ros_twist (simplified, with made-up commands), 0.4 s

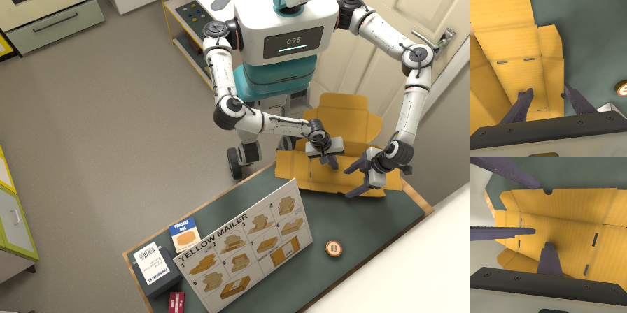R 462 112 827, 17 44 -88, -32 -82 -47, 0. L 556 119 863, -12 -29 -95, 94 -33 -2, 82. Base. Camera 944 -375 1961, -48 9 -87, 24 97 -3

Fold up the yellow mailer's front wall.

right_twist: {linear: {x: 0.000, y: 0.000, z: 0.000}, angular: {x: 0.00, y: 0.00, z: 0.00}}
right_gripper: {position: 0.000}
left_twist: {linear: {x: -0.016, y: 0.007, z: 0.016}, angular: {x: 0.00, y: -0.01, z: -0.06}}
left_gripper: {position: 0.080}
cmd_vel: {linear: {x: 0.000, y: 0.000}, angular: {z: 0.000}}
